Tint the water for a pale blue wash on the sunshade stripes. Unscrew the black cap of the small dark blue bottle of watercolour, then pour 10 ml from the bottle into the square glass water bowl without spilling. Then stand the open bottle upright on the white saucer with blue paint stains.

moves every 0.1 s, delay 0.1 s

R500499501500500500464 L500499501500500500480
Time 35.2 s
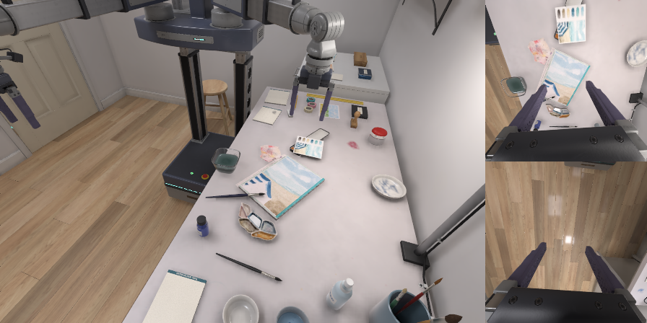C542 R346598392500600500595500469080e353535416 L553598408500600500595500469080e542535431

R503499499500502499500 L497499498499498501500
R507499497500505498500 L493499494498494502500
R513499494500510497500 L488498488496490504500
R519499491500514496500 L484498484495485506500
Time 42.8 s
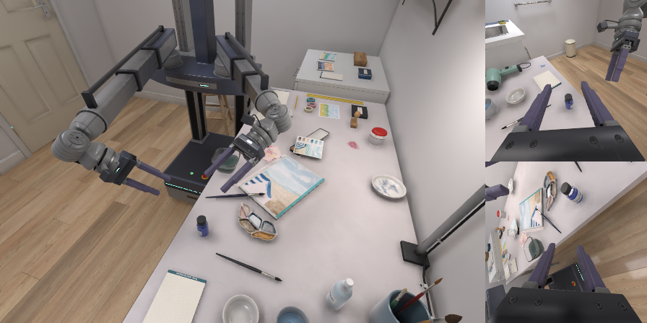C542 R446634365568572515438567458044e404588381 L486613350431539439434500575060e522588413

R500526501e501524501 L500525501e500524500
R500526501e501524501 L500525501e500524500
R500526501e501523501 L499525501e499523500
R499526501e500524501 L499525501e499524500
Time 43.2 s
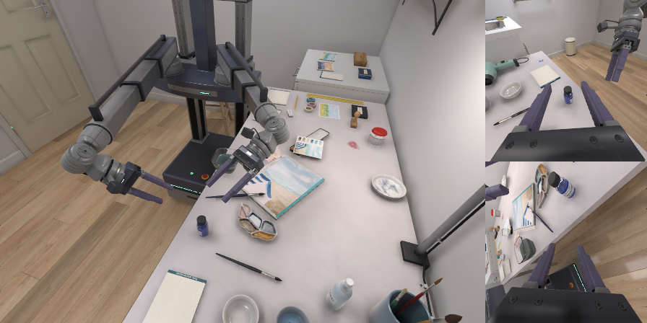C542 R446644365568572515438566458044e404598381 L486623350431539439434500575060e522598413

R499526501e500524501 L499525501e499524500
R499525501e500524500 L500524501e500524500
R499524500e500523500 L500524501e500523500
R500525500e500523500 L500524501e500523500
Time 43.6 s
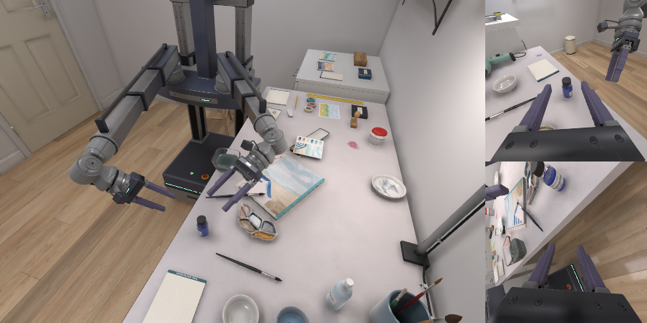C542 R446654365568572515438566458044e404609381 L486633350431539439434500575060e522609413

R500525501e501523501 L499525501e499523500
R500524501e500524501 L499524501e500524500
R499522501e498524500 L499521500e500524500
R499518500e497522500 L500517500e501522501
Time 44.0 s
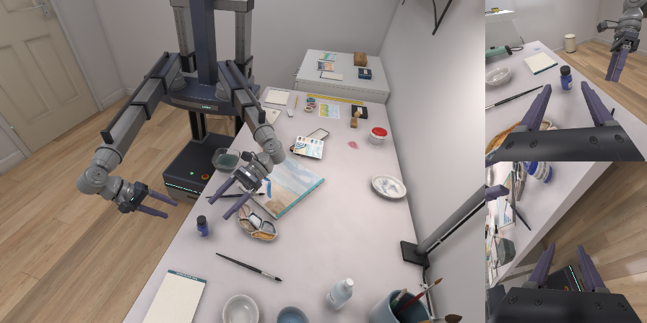C542 R446664365568572515439567458044e404618381 L486643350431539439434500575060e522618413

R499513501e498516500 L500512501e501516501
R500508501e500510501 L500508501e500510501
R500503501e500505501 L499503501e500505500
hold
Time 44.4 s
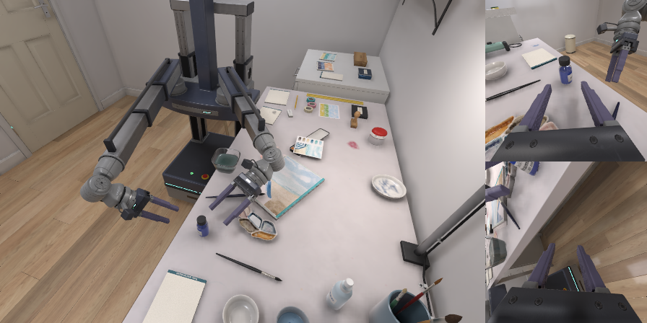C542 R446670365569571515440568458044e403626381 L486649350431537438434500575060e522626413

hold
hold
hold
L496500497
L491501493501500499500
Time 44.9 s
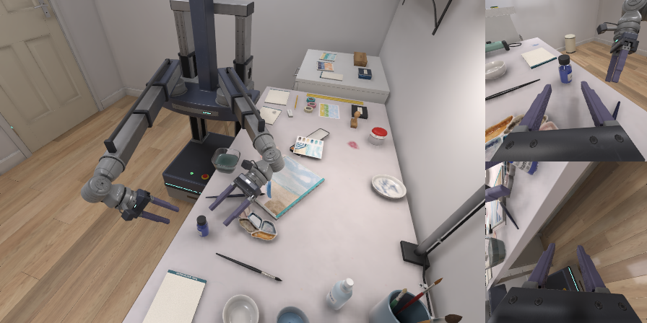C542 R446670365569571515440568458044e403626381 L486650350431537438434500575060e522626413

L484502487
L481503484501500498500
L479503482502500498500
L479504482
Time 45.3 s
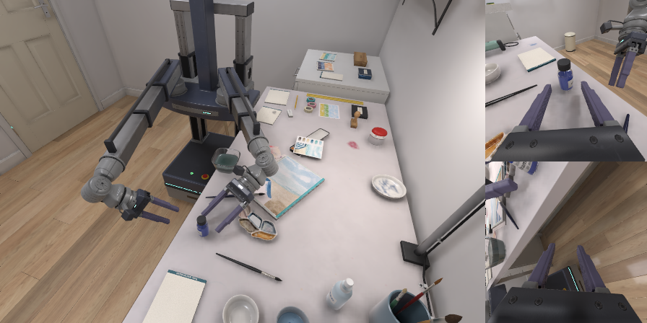C542 R446671365569571515440568458044e403626381 L479651345431540439434500575060e517626408

L482502486501500499500
L487501490501500499500
L494500495
hold
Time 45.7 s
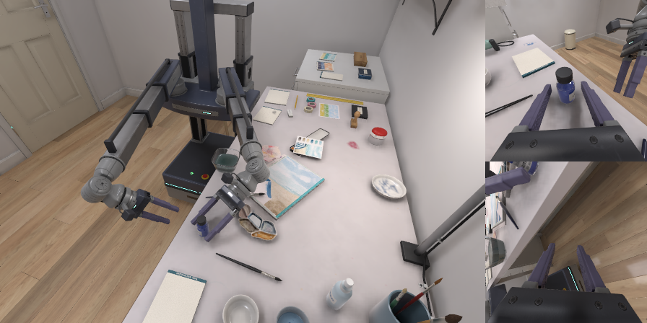C542 R446671365569571515440568458044e403626381 L473653339432542440434499575060e511626402

hold
L499498501499500500460
L499498501499500500460
L500499501500500500460
L500499501
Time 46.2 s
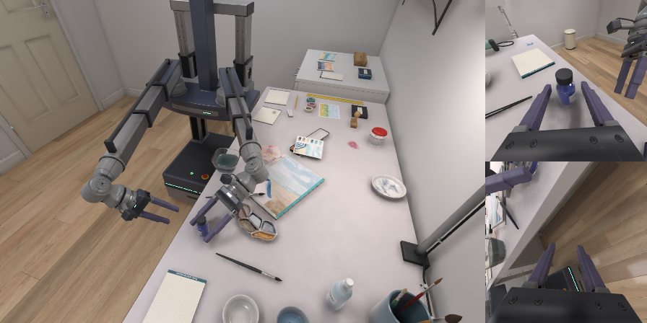C542 R446671365569571515440568458044e403626381 L473653339432542440434500575060e511626401

L500499501500500500460
L499498501500500500460
L499498501500500500464
hold
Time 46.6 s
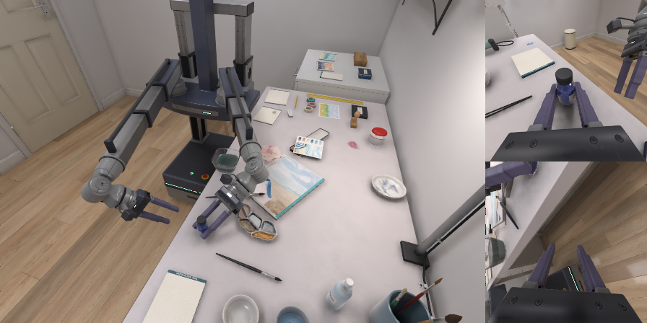C542 R446671365569571515440568458044e403626381 L473653339432542440433499575032e511626401

L500498501
hold
hold
hold
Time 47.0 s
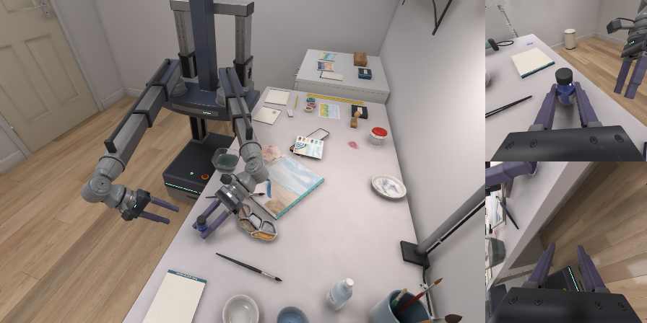C542 R446671365569571515440568458044e403626381 L473653339432542440433499575031e511626401

hold
hold
hold
L499498501499500500500
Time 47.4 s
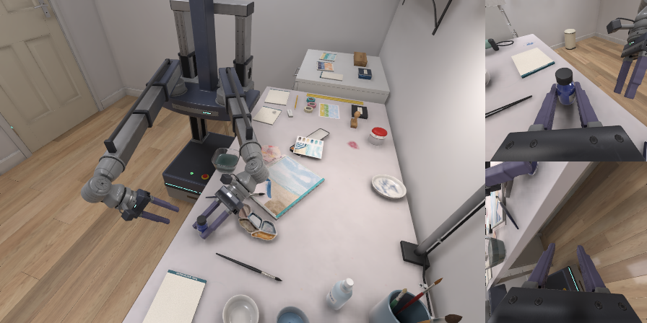C542 R446671365569571515440568458044e403626381 L473653339432542440433499575031e511626401

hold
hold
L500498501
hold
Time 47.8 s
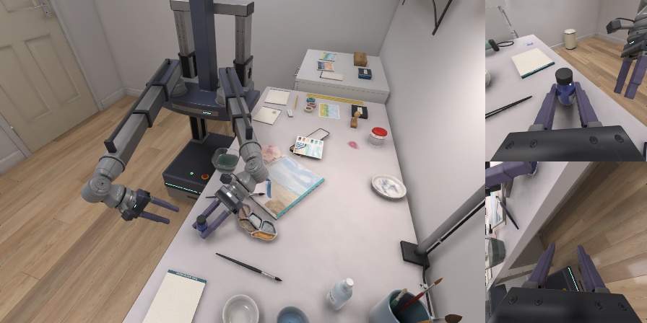C542 R446671365569571515440568458044e403626381 L473653339432542440433500575031e511626401

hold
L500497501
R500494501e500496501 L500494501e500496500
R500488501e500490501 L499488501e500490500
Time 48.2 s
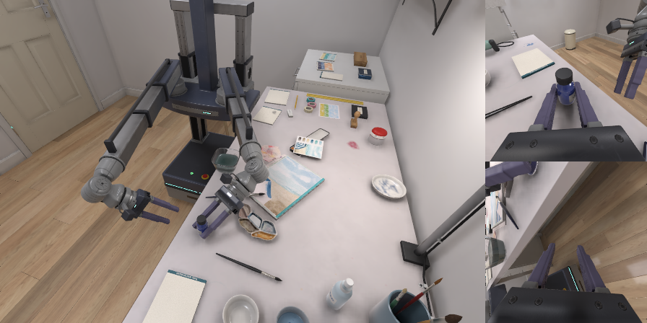C542 R446671365569571515440568458044e403626381 L473653339432542440434500575031e511626401

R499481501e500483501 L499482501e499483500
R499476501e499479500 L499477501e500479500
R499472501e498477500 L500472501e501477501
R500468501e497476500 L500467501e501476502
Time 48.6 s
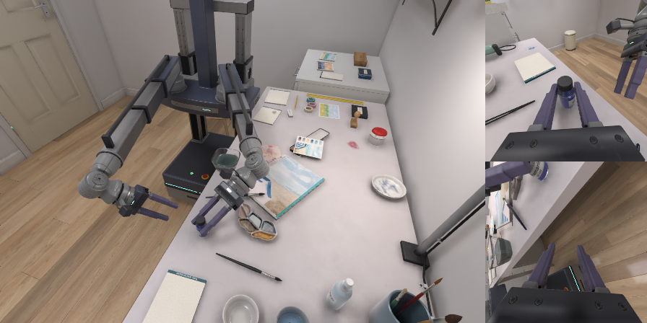C542 R446665365569571515440568458044e403620381 L473647339432542440433500575033e511620401

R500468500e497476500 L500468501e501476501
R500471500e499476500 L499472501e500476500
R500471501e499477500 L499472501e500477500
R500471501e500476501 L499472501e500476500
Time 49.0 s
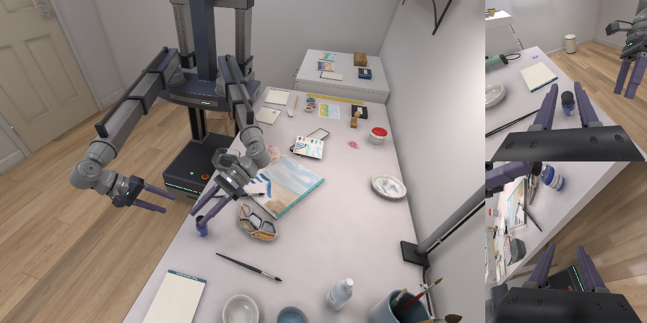C542 R446654365570569515441569459044e402610380 L473636339432540439433500575032e511610402

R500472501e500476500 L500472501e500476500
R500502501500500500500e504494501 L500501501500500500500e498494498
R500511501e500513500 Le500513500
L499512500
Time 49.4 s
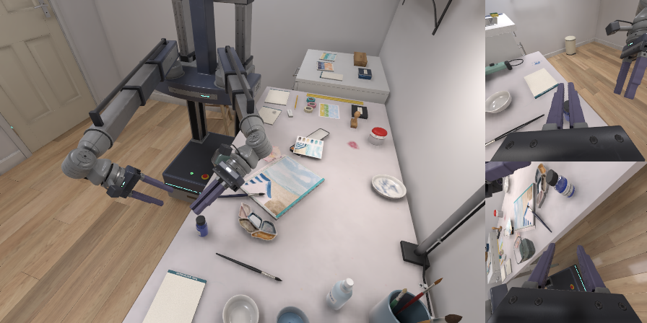C542 R446646365569570515440568458044e403602381 L473628339432541439433500575003e511602402

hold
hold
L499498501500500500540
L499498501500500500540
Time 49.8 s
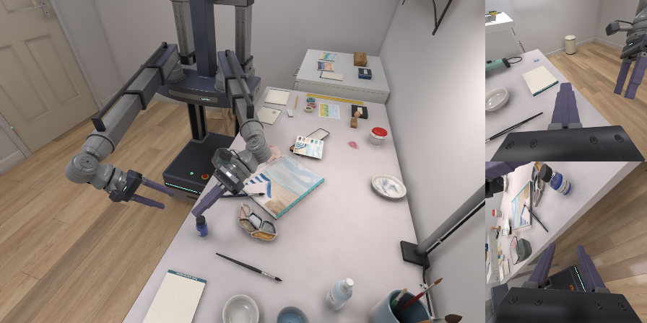C542 R446649365570569515441569459044e402606380 L473631339432540439433500575000e511606402

L500498501500500500540
L500498501500500500540
L500498501500500500540
L499498501500500500540
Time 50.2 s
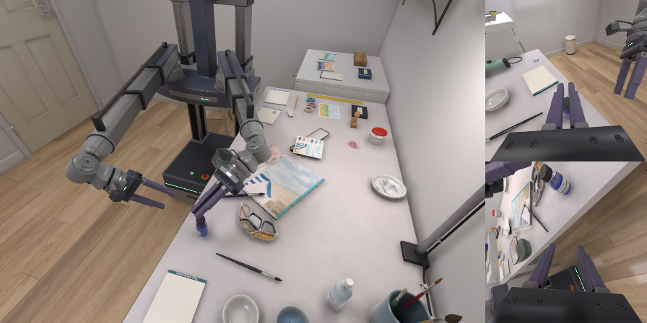C542 R446649365570569515441569459044e402606380 L473631339432540439433500575017e511606402

L499498501500500500538
hold
hold
hold
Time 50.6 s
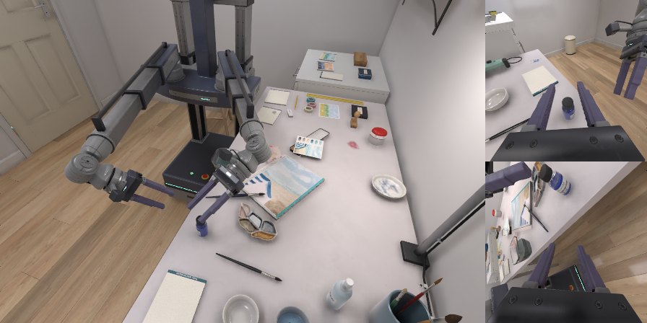C542 R446649365570569515441569459044e402606380 L473631339432540439433499575049e511606402

hold
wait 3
R499500501 L500500501
R499506501e500508500 L500506501e500508500
R500514501e500516500 L500514501e500516500
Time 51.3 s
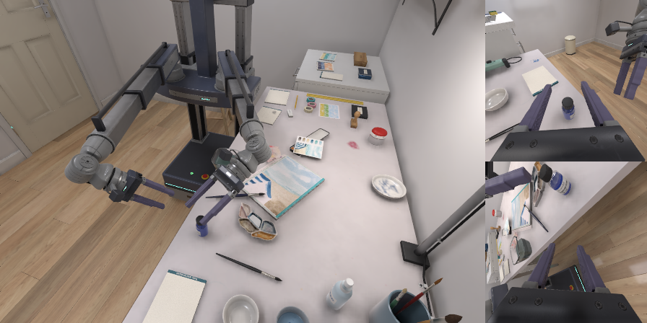C542 R446649365570569515441569459044e402606380 L473631339432540439433499575060e511606402

R500523501e502521500 L500522501e499521500
R500528500e503523501 L499527501e499523499
R500529500e503524501 L499529501e498524499
R500526501e501523500 L499526500e499523499
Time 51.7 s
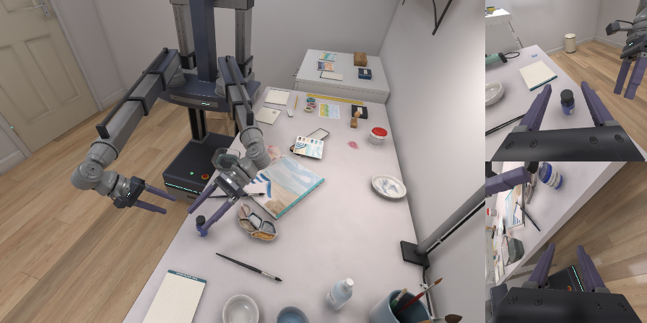C542 R446658365570570515440568458044e403614381 L473640339432541440433499575060e511614402

R499525501e500523501 L500525500498500501500e500523500
R499522501e498523500 L500521501e501523501
R499515501e497520499 L500514501e501520502
hold
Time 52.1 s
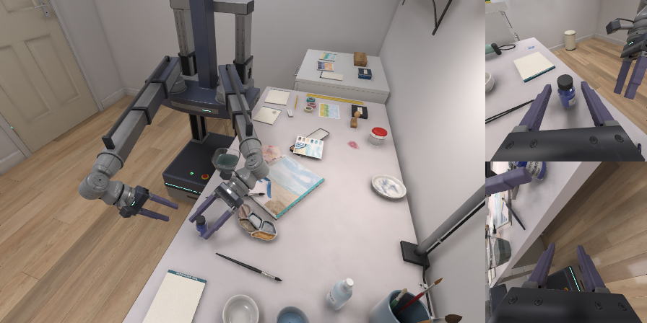C542 R446669365570570515440569458044e402626381 L473651339432541439434500575060e511626402

hold
hold
hold
hold
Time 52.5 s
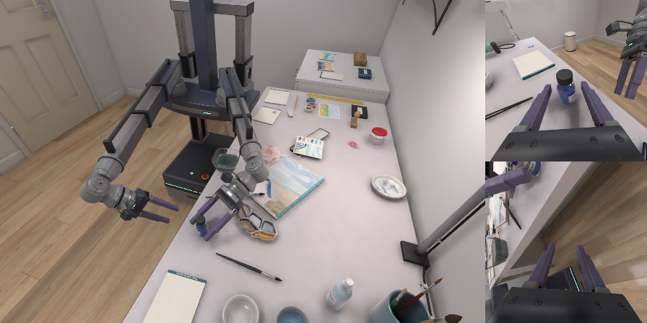C542 R446670365571569515441569459044e402626381 L473652339432540439433500575060e511626402

L498500500501500499500
L497502500501500498460
L498502500501500498460
L499500500500500499460
L500498500500500500500
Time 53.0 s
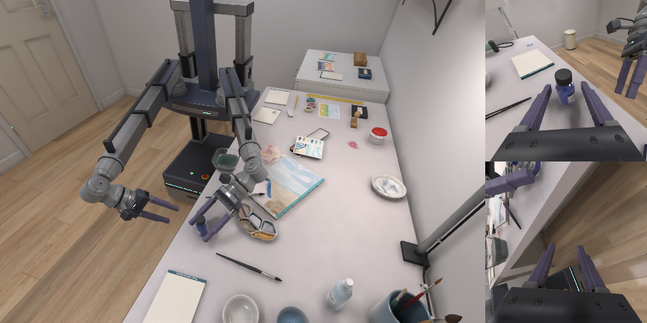C542 R446670365570569515441569459044e402626381 L472653339432542440433500575060e510626401

L500498501500500500460
L500498501500500500460
L500498501500500500464
hold
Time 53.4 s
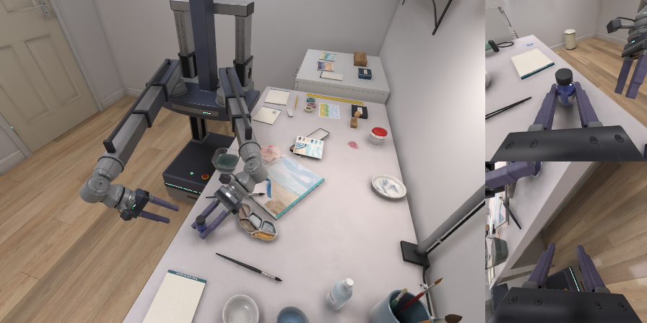C542 R446670365570569515441569459044e402626381 L472653339432542440434500575032e510626401

hold
hold
R500497500 L499497501
R500493500e500495500 L499493501e499495500
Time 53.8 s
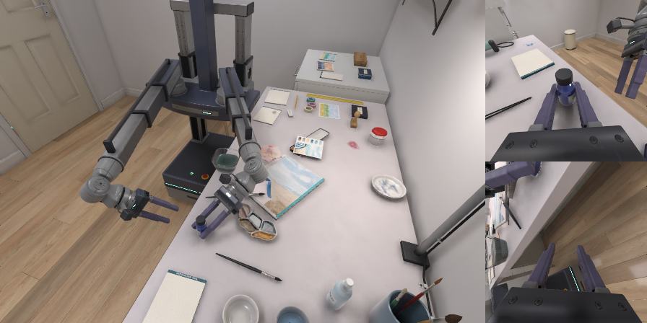C542 R446670365570569515441569459044e402626380 L472653339432542440434500575031e510626401

R500487501e500489500 L499487501e499489500
R500482501e500483501 L500481501e500483500
R500476501e499479500 L500476501e500479500
R500472501e498477500 L500471501e501477501
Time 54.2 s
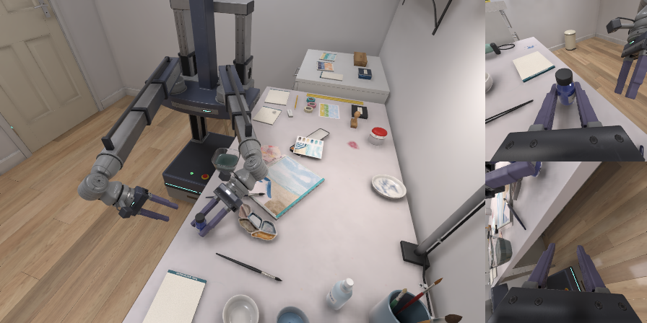C542 R446666365570569515441569459044e402622380 L472649339432542440433500575031e510622401

R499469501e497476500 L500468501e501476501
R499470501e497477500 L500470501e501477501
R499470501e498477500 L499471501e500477501
R500471501e499477500 L499472501e500477500
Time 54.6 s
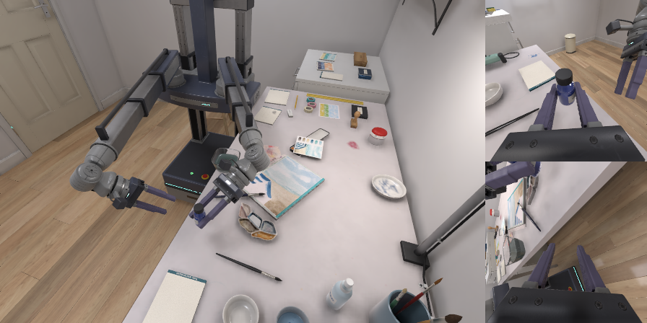C542 R446655365572568515442570459044e402612380 L472638339432541439433500575031e510612402

R500471501e499477500 L499471501e500477500
R500472500e500477500 L500472500e500477500
R500472501e500477500 L500472500e500477500
R500471501e499477500 L500472501e500477501
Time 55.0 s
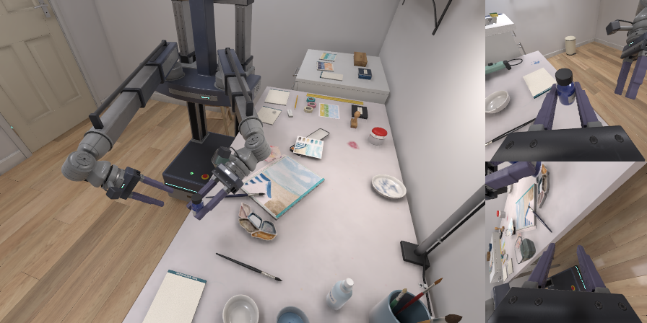C542 R446645365572568516442570459044e401602380 L472628339432540439434500575031e510602401

R500472501e500476500 L499472502e500476501
R499471501e499476500 L499472501e500476501
R499472501e500477500 L499472501e500477500
R499472501e499476500 L500472501e500476500
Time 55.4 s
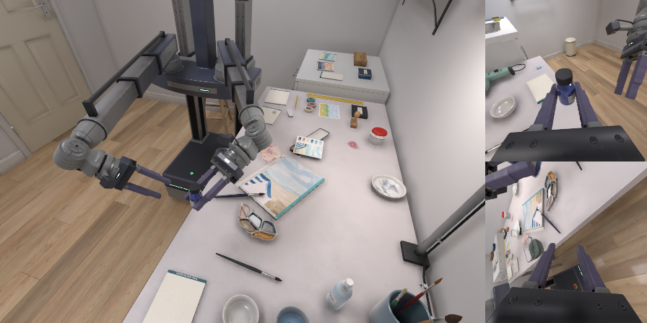C542 R446635365572568516442570459044e402592380 L472618339432541439434500575031e510592401

R500471501e500476500 L500472501e500476501
R500472501e500477500 L500472501e500477500
R500475501e501477500 L499475501e499477500
R500480501e503478500 L499480501e499478499
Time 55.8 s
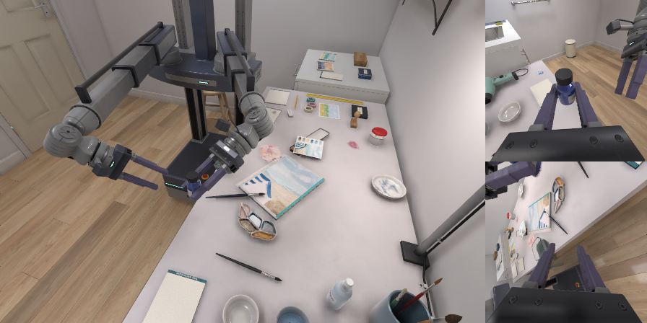C542 R446625365572568516442570459044e401582380 L472608339432541439433500575031e510582401

R500486501e502485500 L499486501e499485499
L500493501
hold
hold
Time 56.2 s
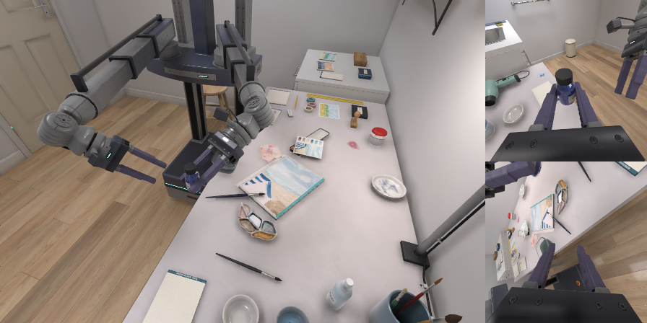C542 R446619365570569515441569459044e402576381 L472602339432542440434500575031e510576401

R505498502499500499500 L500504506501502497500
R511497503 L500511512502505493500
R518496505499499498500 L502519518503508488500
R522496506498498498500 L504524522504510486500
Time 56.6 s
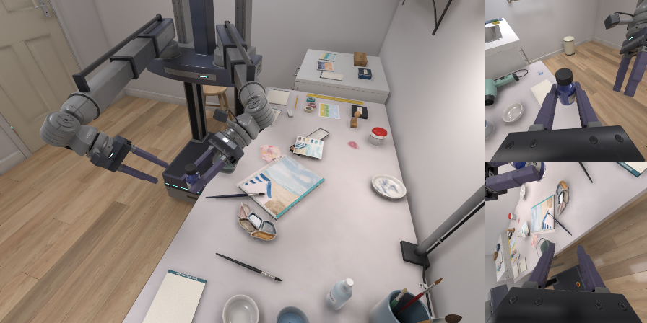C542 R449619365571569515441569458044e404576381 L472605341432546442436502577031e510576402

R524496506 L506526525506511485500
R524496506498499499500 L508526525506511485500
R523497506499499499500 L509524525506510486500
R522497506499498499500 L510521524506509487500
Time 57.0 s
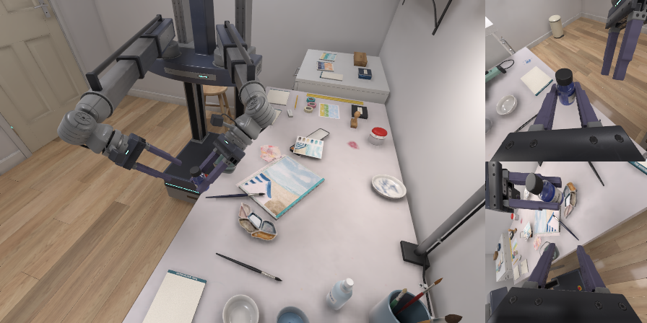C542 R458619367572568515444570455044e412576383 L475615350436562455449508585031e510576402

R521497506499498499500 L511520524506509488500
R520498505498499499500 L512519523506509488500
R519499505498499499500 L512516522506508489500
R519499505 L512514521506507490500
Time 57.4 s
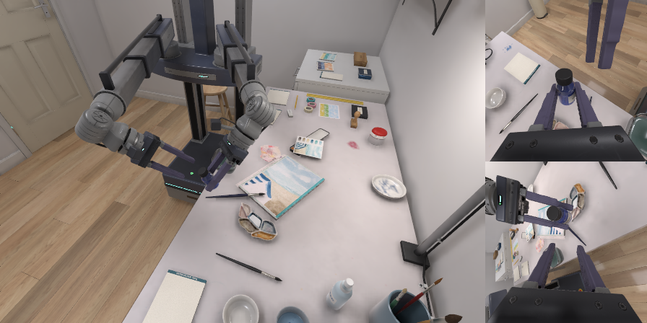C542 R467618369572567515445569453044e419576385 L479624359443576469462509592031e510576403

R518499505499499500500 L513513521506507490500
R518500505498499501500 L513511520506507491500
R519501505498498501500 L513509519506506492500
R521502506498498502500 L512508518506505492500
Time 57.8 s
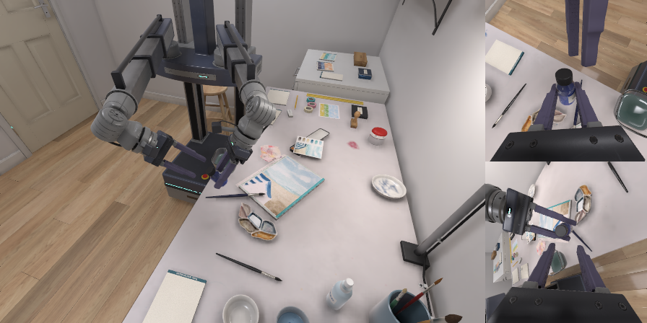C542 R475619371572568515446568451044e426576386 L485630367452585481472506596031e510576404

R519503505497499502500 L511507516505505493500
R518504505497499503500 L509505514505504494500
R514504504498499503500 L506502509503502496500
R511504503498499503500 L502500504501501498500
